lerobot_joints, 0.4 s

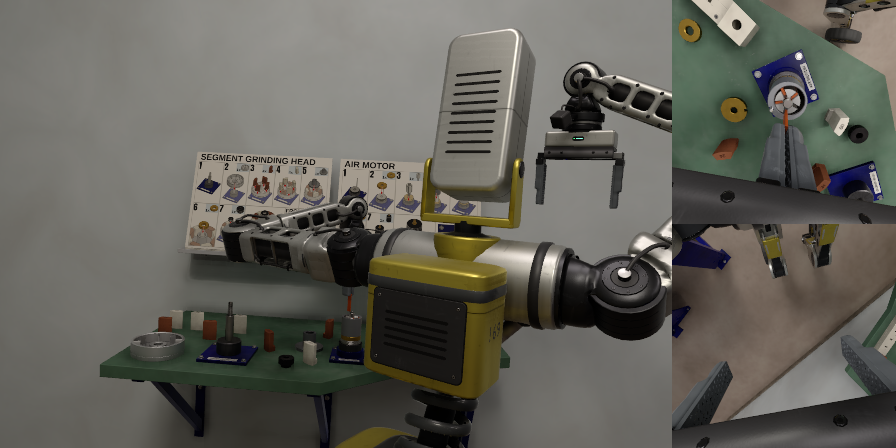R joints 139 33 -78 100 -37 115 -96, 255 -115 424, 0 0 -100, 0 100 0, 110. L joints 117 93 -99 122 -81 106 -64, 303 397 168, 0 0 -100, -100 8 0, 2. Torso joints 392. Base. Camera -714 -283 418, 81 58 -7, 58 -81 5
{"right_j1.pos": 139.5, "right_j2.pos": 32.7, "right_j3.pos": -78.1, "right_j4.pos": 99.5, "right_j5.pos": -37.5, "right_j6.pos": 115.0, "right_j7.pos": -95.9, "right_grip.pos": 100, "left_j1.pos": 117.2, "left_j2.pos": 93.0, "left_j3.pos": -99.1, "left_j4.pos": 122.1, "left_j5.pos": -81.2, "left_j6.pos": 105.9, "left_j7.pos": -64.2, "left_grip.pos": 2, "t1.pos": 391.9, "forward.pos": 0.0, "left.pos": 0.0, "turn_left.pos": 0.0}

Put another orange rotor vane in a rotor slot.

{"right_j1.pos": 139.5, "right_j2.pos": 32.7, "right_j3.pos": -78.1, "right_j4.pos": 99.5, "right_j5.pos": -37.4, "right_j6.pos": 115.0, "right_j7.pos": -95.9, "right_grip.pos": 100, "left_j1.pos": 115.4, "left_j2.pos": 93.8, "left_j3.pos": -100.2, "left_j4.pos": 122.9, "left_j5.pos": -82.8, "left_j6.pos": 103.6, "left_j7.pos": -64.6, "left_grip.pos": 0, "t1.pos": 392.0, "forward.pos": -0.2, "left.pos": 0.1, "turn_left.pos": 0.0}
